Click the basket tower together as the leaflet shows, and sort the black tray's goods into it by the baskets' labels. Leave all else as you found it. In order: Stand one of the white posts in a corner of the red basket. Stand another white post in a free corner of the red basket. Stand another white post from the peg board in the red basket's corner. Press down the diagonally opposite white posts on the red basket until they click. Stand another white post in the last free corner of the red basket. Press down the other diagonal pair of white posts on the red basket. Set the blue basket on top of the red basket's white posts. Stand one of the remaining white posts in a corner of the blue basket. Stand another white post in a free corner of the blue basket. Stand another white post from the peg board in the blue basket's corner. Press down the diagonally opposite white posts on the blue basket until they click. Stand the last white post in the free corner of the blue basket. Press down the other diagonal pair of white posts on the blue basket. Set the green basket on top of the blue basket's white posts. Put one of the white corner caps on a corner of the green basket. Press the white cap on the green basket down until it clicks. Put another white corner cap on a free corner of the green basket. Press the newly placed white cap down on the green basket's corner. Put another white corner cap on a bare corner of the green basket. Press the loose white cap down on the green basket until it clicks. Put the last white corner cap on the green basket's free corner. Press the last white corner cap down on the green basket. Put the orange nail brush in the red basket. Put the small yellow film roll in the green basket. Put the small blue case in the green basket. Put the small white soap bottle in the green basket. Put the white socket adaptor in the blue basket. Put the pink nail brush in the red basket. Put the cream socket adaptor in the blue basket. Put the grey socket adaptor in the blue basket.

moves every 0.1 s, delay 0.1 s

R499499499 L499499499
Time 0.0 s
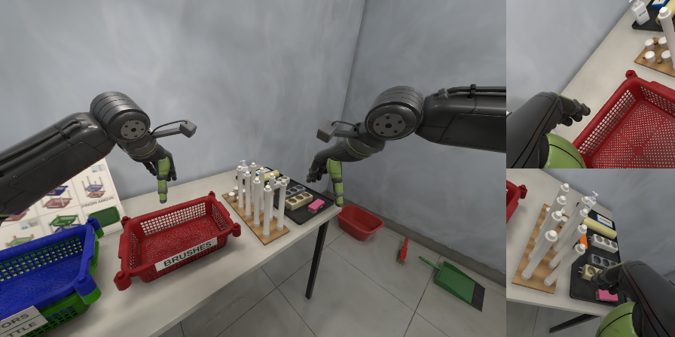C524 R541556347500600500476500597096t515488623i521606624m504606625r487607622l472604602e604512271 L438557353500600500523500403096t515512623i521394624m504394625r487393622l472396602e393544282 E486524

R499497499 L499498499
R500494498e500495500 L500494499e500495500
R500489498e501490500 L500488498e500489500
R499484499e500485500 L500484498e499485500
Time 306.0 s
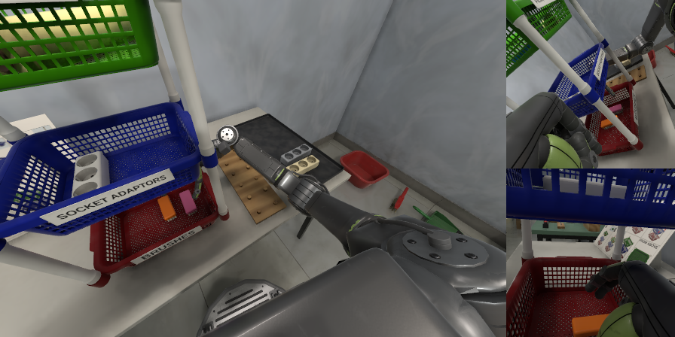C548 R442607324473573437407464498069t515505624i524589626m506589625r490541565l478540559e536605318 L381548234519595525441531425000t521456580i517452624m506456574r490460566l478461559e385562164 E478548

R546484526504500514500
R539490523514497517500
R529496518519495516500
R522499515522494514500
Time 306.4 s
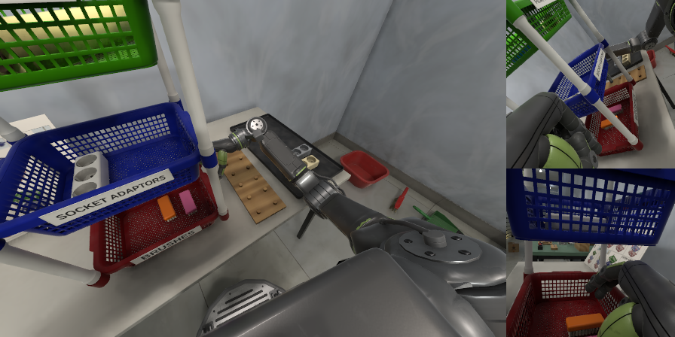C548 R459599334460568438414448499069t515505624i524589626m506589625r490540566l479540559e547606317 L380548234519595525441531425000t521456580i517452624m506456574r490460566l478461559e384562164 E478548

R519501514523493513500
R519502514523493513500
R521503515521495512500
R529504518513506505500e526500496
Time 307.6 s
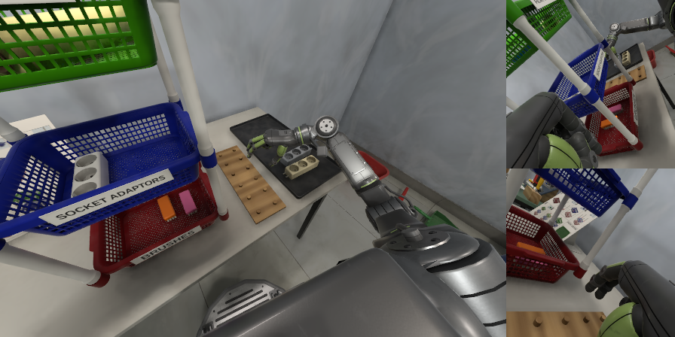C548 R505604357450587498414451514069t515505624i524589626m506589625r490540566l479540559e587604301 L380548234519595525441531425000t521456580i517452624m506456574r490460566l478461559e384562164 E478548

R548506514497526492500
R547504515497525492500
R547502515498525491500
R547502514498526491500
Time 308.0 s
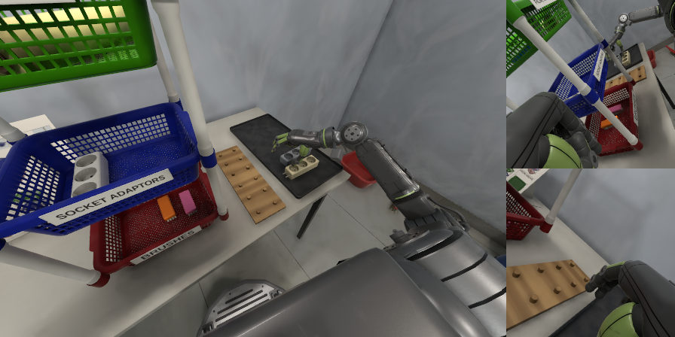C548 R527607364463592512421462549069t515505624i524589626m506589625r490540566l479540559e602597289 L380548234519595525441531425000t521456580i517452624m506456574r490460566l478461559e384562164 E478548

R545505513498526491500
R536515512498524492500
R526522509498522493500
R514517505499514496500
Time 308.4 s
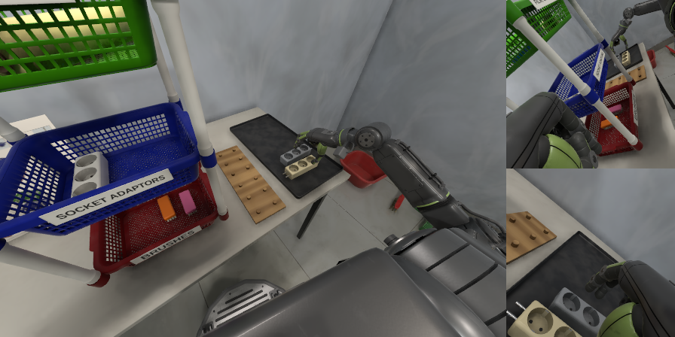C548 R546610369481596520441473576069t515505624i524589626m506589625r490540566l479540559e608593282 L380548234519595525441531425000t521456580i517452624m506456574r490460566l478461559e384562164 E478548

hold
hold
hold
hold
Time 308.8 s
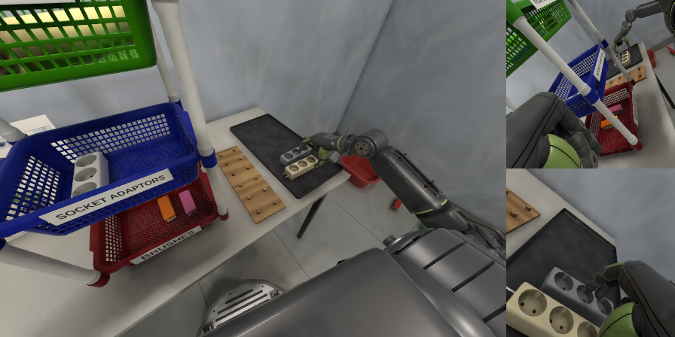C548 R550614370487597521450475583069t515505624i524589626m506589625r490540566l479540559e608595280 L380548234519595525441531425000t521456580i517452624m506456574r490460566l478461559e384562164 E478548

hold
R499501501499500499500
hold
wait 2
R499515501t500505500i500496500m500495500
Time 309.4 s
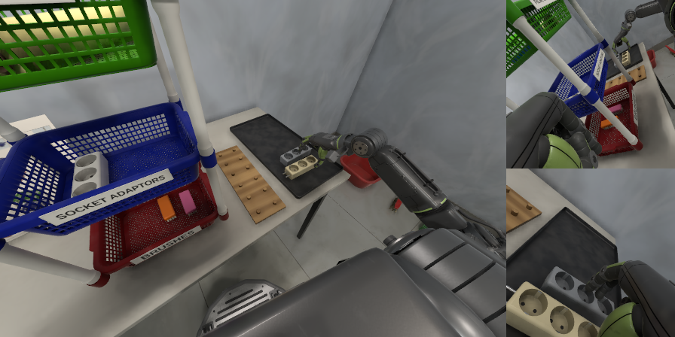C548 R550614370488597521450476583069t515505624i524589626m506589625r490540566l479540559e608595280 L380548234519595525441531425000t521456580i517452624m506456574r490460566l478461559e384562164 E478548

R498529500
R499529500i500496500m500495500
R499521501t500504500i500496500m500495500
R500511501t500504500i500495500m500495500
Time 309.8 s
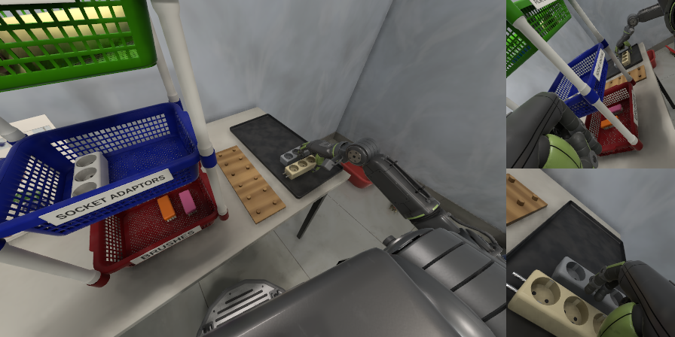C548 R550624370488597520450476583061t515509624i524585626m506584625r490540566l479540559e606598278 L380548234519595525441531425000t521456580i517452624m506456574r490460566l478461559e384562164 E478548

Rt500504500m500501500
R500500500t500504500i500495500m500502500
Rt500504500i500495500
Rt500504500i500495500
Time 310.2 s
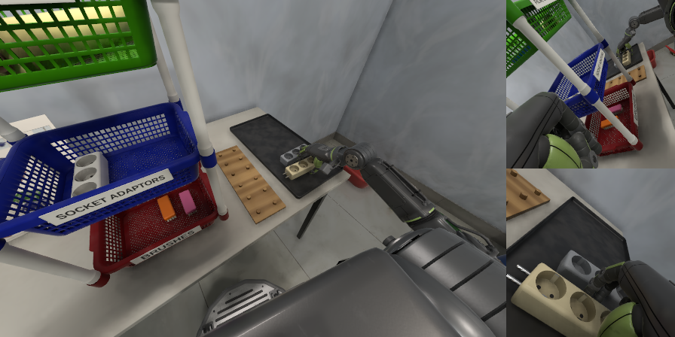C548 R550626370488597521450476583053t515513624i524580626m506583625r490540566l479540559e606600277 L380548234519595525441531425000t521456580i517452624m506456574r490460566l478461559e384562164 E478548

Rt500504500i500494500
Rt500501500i499499500m500499500
Rt500508499i499496499m500496499r500500499l500500499
Rt501516498i499492499m500492499r500500497l500500497
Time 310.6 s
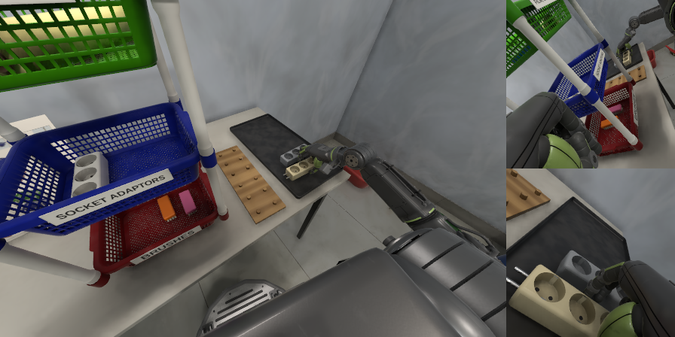C548 R550626370488597520450476583049t515516625i524577626m506583625r490540566l479540559e606600277 L380548234519595525441531425000t521456580i517452624m506456574r490460566l478461559e384562164 E478548

Rt502520496i499490498m500491498
Ri499489498m500494499r500500497
Rt502519496i499485498m500492499r500500497l501501498
Rl501501498
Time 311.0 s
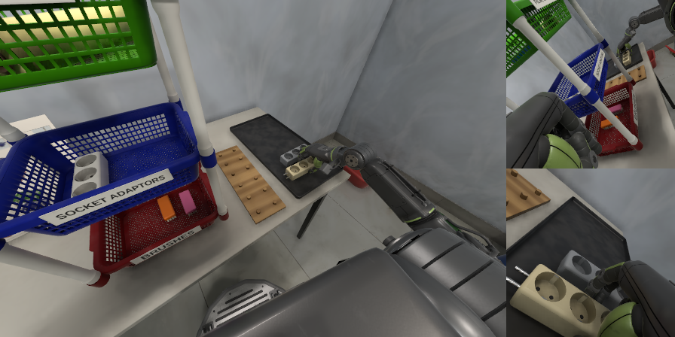C548 R550626370488597520450476583044t515519624i524577625m506578624r490540562l479540556e606600277 L380548234519595525441531425000t521456580i517452624m506456574r490460566l478461559e384562164 E478548

Rt502519496r500500497l501501498
R500500501r500500497l500500498
R500499501
R500493501i498487497r500501498l500500498
R500485501
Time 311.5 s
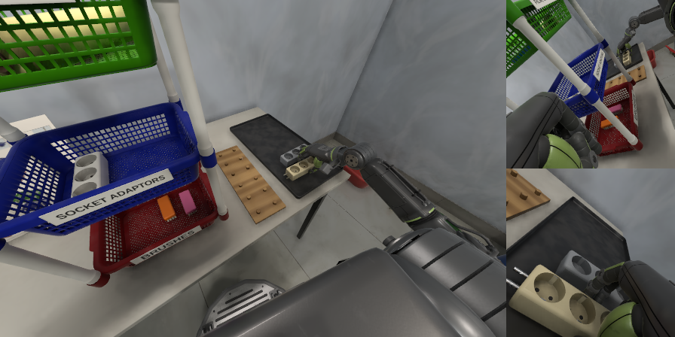C548 R550626370488597520450476583043t515518624i524576626m506577625r490540559l479540553e606599277 L380548234519595525441531425000t521456580i517452624m506456574r490460566l478461559e384562164 E478548

R500480501
R500480501t503520496r499501499l500501499
R500487500
hold
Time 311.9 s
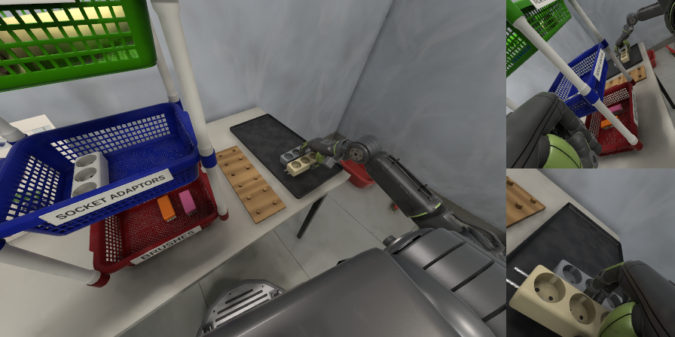C548 R550619370488597520450476583043t515518624i524576625m506577625r490541557l479541552e607597279 L380548234519595525441531425000t521456580i517452624m506456574r490460566l478461559e384562164 E478548

R500499501r500501499
hold
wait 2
R496482500501493503500
R491465498502485505500
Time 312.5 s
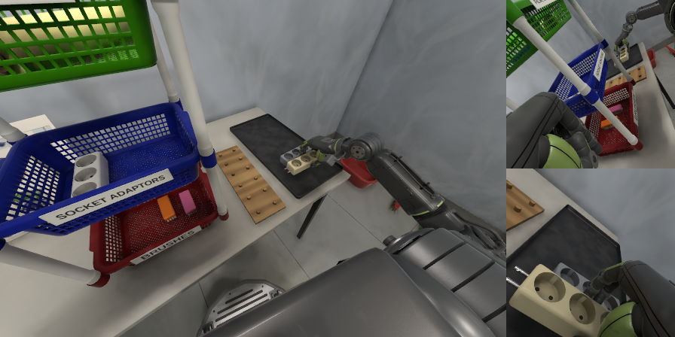C548 R550618370488597520450476583043t515518624i524576625m506577625r490542556l478542551e607596279 L380548234519595525441531425000t521456580i517452624m506456574r490460566l478461559e384562164 E478548

R480457496502480507500e503484517
R468456493501478508500e499486524
R460457491501477508500e495486529
R456460490502476508500e490489532
